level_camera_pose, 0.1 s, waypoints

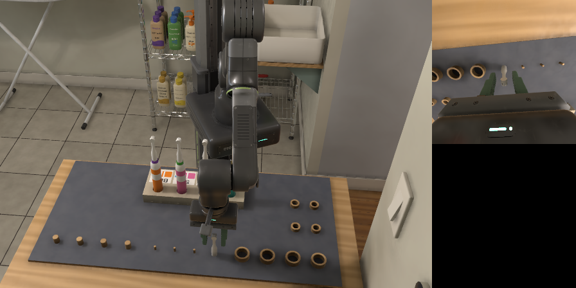R -9 958 741, 0 100 0, -99 0 11, 36. Base. Camera 1026, 0 65 76, 100 0 0
R498740435500600500401500511036 B500500500

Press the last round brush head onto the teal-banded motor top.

R498749435500600500401500511036
